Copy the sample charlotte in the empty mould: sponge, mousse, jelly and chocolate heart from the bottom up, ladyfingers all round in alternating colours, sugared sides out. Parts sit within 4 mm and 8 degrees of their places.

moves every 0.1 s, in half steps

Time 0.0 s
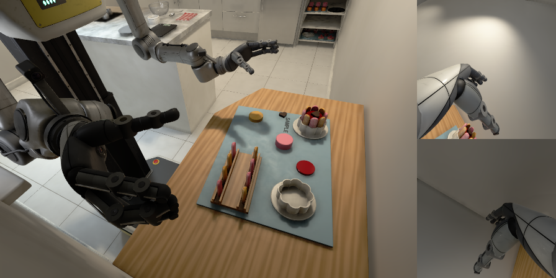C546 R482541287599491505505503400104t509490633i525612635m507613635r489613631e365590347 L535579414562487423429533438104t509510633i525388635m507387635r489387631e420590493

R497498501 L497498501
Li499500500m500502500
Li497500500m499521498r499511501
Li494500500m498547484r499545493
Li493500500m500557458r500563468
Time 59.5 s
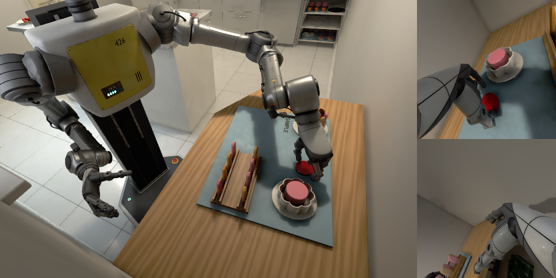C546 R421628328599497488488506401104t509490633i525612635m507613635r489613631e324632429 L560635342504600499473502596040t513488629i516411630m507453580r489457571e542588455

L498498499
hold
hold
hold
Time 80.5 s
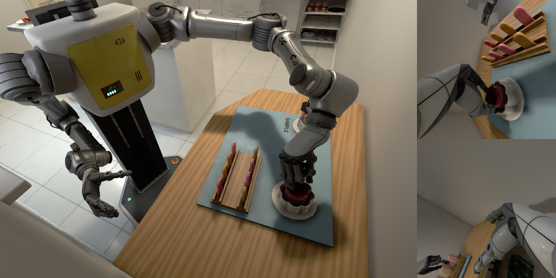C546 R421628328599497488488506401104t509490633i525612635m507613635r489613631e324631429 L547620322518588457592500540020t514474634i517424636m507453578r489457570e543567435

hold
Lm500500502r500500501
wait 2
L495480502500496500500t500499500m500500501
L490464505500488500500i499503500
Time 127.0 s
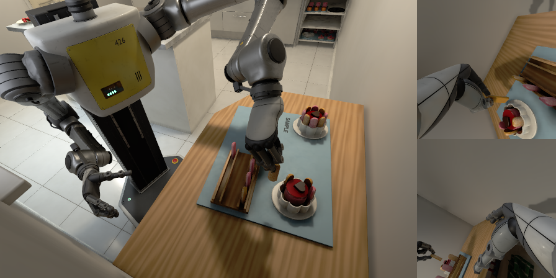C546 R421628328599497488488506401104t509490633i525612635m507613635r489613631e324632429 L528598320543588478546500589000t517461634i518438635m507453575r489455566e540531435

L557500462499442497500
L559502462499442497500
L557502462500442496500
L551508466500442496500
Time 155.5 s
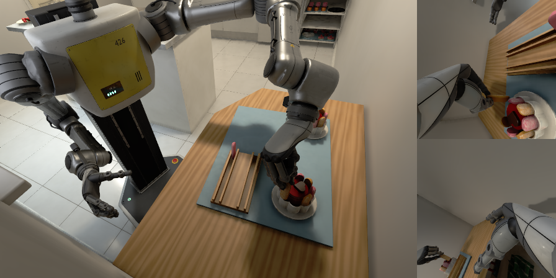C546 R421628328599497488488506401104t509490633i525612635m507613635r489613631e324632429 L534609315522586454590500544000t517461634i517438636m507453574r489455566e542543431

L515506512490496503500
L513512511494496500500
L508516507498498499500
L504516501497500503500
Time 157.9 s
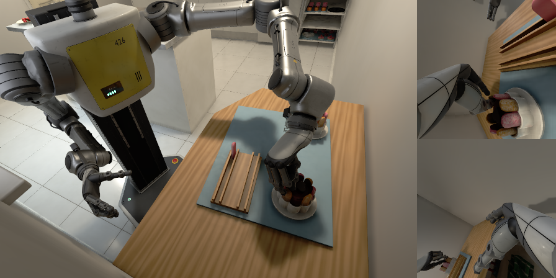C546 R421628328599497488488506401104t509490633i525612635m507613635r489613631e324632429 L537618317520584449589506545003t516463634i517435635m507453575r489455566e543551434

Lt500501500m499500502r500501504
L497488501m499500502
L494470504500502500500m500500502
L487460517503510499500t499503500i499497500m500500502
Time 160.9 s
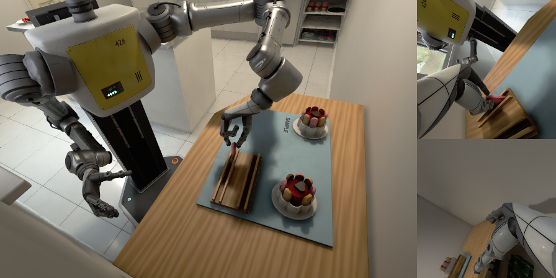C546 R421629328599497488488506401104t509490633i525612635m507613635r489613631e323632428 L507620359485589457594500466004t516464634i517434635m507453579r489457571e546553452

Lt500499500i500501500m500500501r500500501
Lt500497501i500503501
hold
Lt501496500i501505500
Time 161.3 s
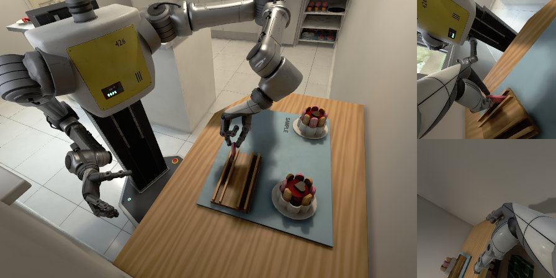C546 R421628328599497488488506401104t509490633i525612635m507613635r489613631e323632428 L507620359485589457594499466000t517461635i517437636m507453580r489457572e546553452

Lt500498499
Lt501494498i501506498m500500498r500500498
Lm500500497r500500497
Lm500500496r500500497
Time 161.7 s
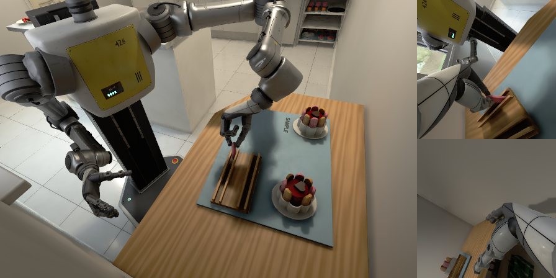C546 R421628328599497488488506401104t509490633i525612635m507613635r489613631e323632428 L507620359485589457594500466000t517461635i517438636m507453579r489457570e546553452

Lm500500497r500500497
hold
Lm500500498r500499498
L497494501
L497478501
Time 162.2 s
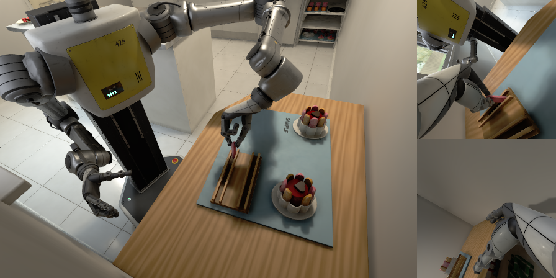C546 R421628328599497488488506401104t509490633i525612635m507613635r489613631e323632428 L507619359485589457594500466000t517461635i517438636m507453575r489456566e546553452

L497460501500496500500
L498440499500482500500
L500428494499468502500e496454533
L506428483499458502500
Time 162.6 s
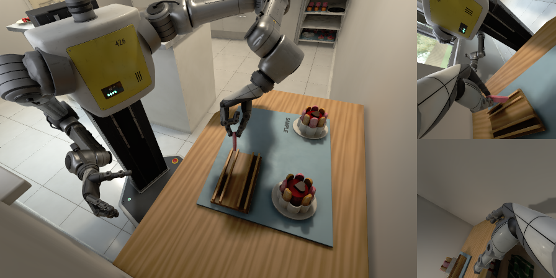C546 R421628328599497488488506401104t509490633i525612635m507613635r489613631e323632428 L508608359490589455598500478000t517461635i517438636m507453575r489456566e546546456

L516440470500450500500
L526460452500446500500
L535476436497446501500e494470487
L541488424497446501500e493470472
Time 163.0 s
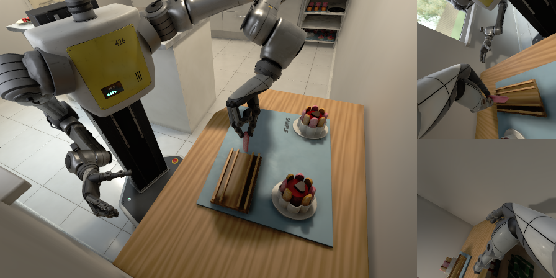C546 R421628328599497488488506401104t509490633i525612635m507613635r489613631e324632429 L516598347510589456597501522000t517461635i517438636m507453575r489456566e544538457

L545496419498446499500e493472457
L548498418499446497500e489468449
L549498416497446497500e484462441
L547498415496446499500e478458432
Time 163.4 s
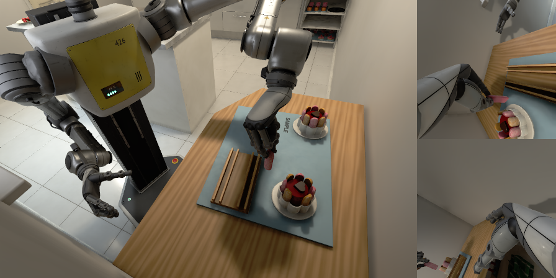C546 R421628328599497487488506401104t509490633i525612635m507613635r489613631e324632429 L528598329526589463581501559000t517461635i517438636m507453575r489456566e542531446

L547498415498446499500
L547502419499446497500
L543510424498446495500
L533526440497450497500
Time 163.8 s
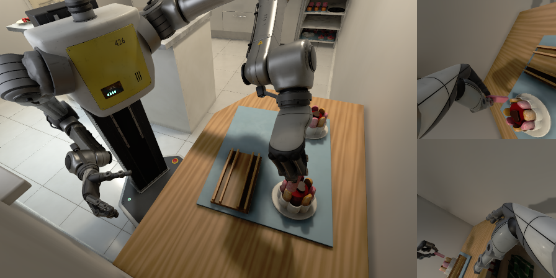C546 R421628328599497487488506401104t509490633i525612635m507613635r489613631e324632429 L538599313539589477551500586000t517461635i517438636m507453575r489456566e537525430

L522540457497454497500
L515544478497468497500
L505538491497484497500
L501522498499494497500
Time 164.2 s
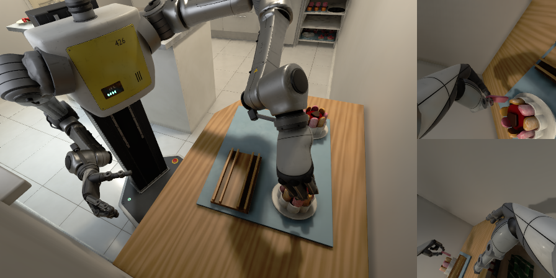C546 R421628328599497488488506401104t509490633i525612635m507613635r489613631e324632429 L541608308543589484533501594000t517461635i517438636m507453575r489456566e538536423

hold
hold
L499500502498500499500
L499500502
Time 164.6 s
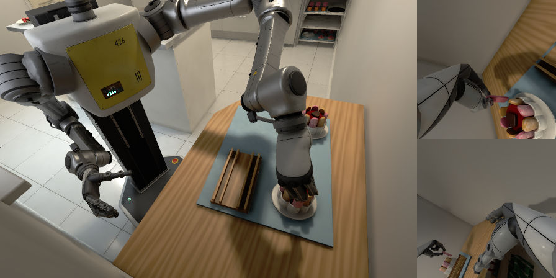C546 R421628328599497488488506401104t509490633i525612635m507613635r489613631e324632429 L541608308544588484533501594000t517461635i517438636m507453575r489456566e538537423

hold
hold
L500502511
L503508520499502502500
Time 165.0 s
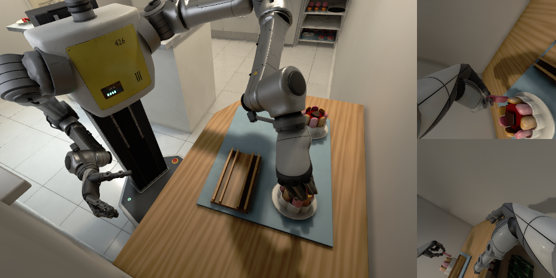C546 R421628328599497488488506401104t509490633i525612635m507613635r489613631e324632429 L541609309544588484533501594000t517461635i517438636m507453575r489456566e538538424

L504512518
L502514511
L500514506499500502500
L499516504495500502500
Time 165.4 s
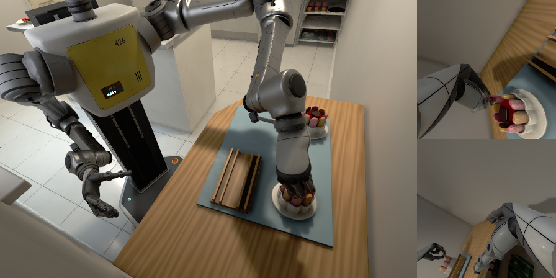C546 R421628328599497488488506401104t509490633i525612635m507613635r489613631e324632429 L542612312542589482534503594000t517461635i517438636m507453575r489456566e540540427

L499518504492500504500
L500518504493500502500
L499516502498500499500
L496514499503500497500
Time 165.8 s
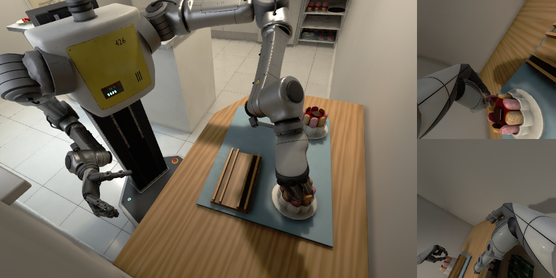C546 R421628328599497488488506401104t509490633i525612635m507613635r489613631e324632429 L542617312542589480533506594000t517461635i517438636m507453575r489456566e541547429

hold
hold
hold
L499498502
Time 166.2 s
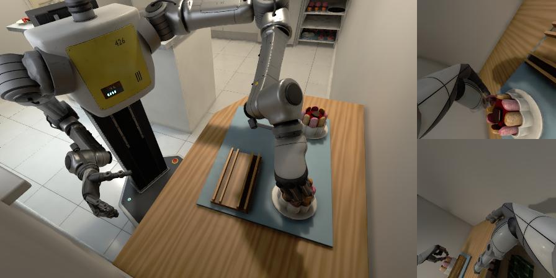C546 R421628328599497488488506401104t509490633i525612635m507613635r489613631e324632429 L542617312542589481533505594000t517461635i517438636m507453575r489456566e541547428

hold
hold
hold
L497498501502500501500t501497499i500502499
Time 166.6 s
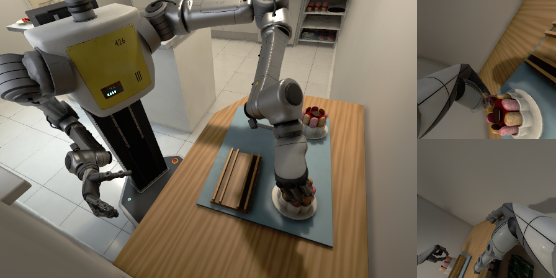C546 R421628328599497488488506401104t509490633i525612635m507613635r489613631e324632429 L542617312542589481533505594000t517461635i517438636m507453575r489456566e541547428

Lt500501500i500501500
Li500499500
Lt500501500
L499498502t500501500i500499500
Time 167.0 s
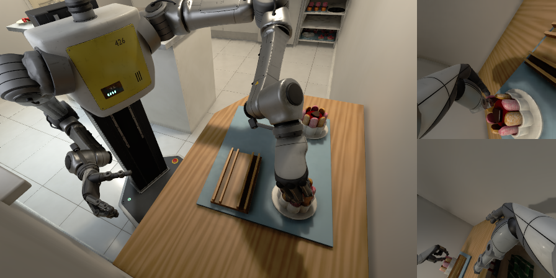C546 R421628328599497488488506401104t509490633i525612635m507613635r489613631e324632429 L542617312542589481534504594001t516462635i517437636m507453575r489456566e541546427

Lt500501500i500498500
Lt500502500i500497500
Lm500500501r500500501
Lm500500502r500501503
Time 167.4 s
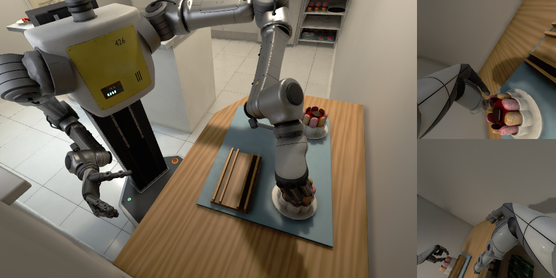C546 R421628328599497488488506401104t509490633i525612635m507613635r489613631e324632429 L542617312542589481534504594004t516464635i517435636m507453575r489456567e541546427

Li499500500m500501504r500501504
hold
Lm500500502r500500502
Lm500499502
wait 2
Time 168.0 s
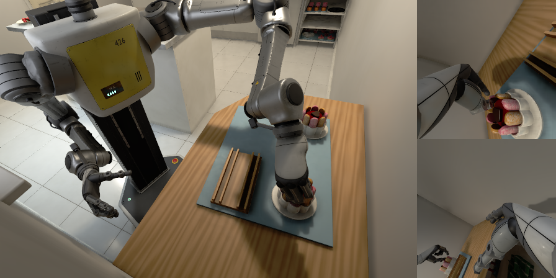C546 R421628328599497488488506401104t509490633i525612635m507613635r489613631e324632429 L542617312542589481533504594004t516464635i517435636m507453580r489457571e541546427

L497482501
L497464501t500501500i500499500
L496446509t499504500i499496500
L496434518502498501500t499507500i500492500e493438514
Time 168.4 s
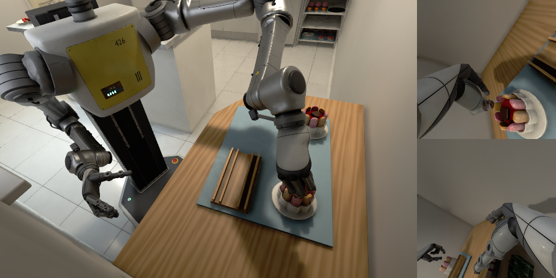C546 R421628328599497488488506401104t509490633i525612635m507613635r489613631e324632429 L542611312542589481533504594006t516466635i517434636m507453580r489457571e541541429

L494430534504498500500t499510500i500490500
L491434546506498500500t499509500i500490500
L491444552
L491454552504498501500
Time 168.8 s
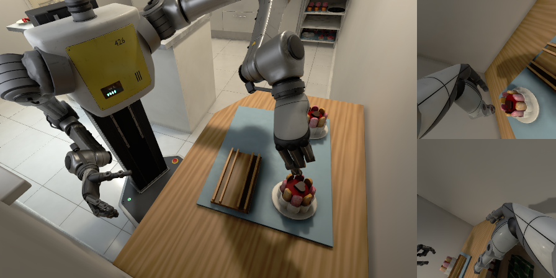C546 R421628328599496488488506401104t509490633i525612635m507613635r489613631e324632429 L540597321542589484532502595023t514476635i517422636m507453580r489457571e539528437

L493466542
L496476528
L497486514
hold
